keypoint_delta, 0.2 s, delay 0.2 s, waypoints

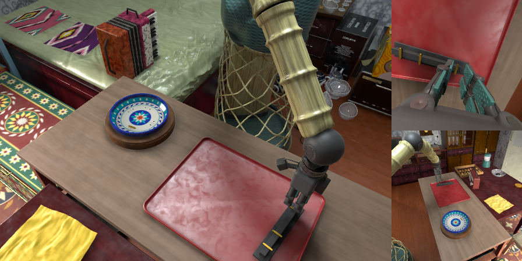R 292 745 436, 0 100 0, 66 0 75, 26. Camera 829, 1 73 68, 100 -1 0

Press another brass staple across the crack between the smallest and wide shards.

R506515496501499500500499500
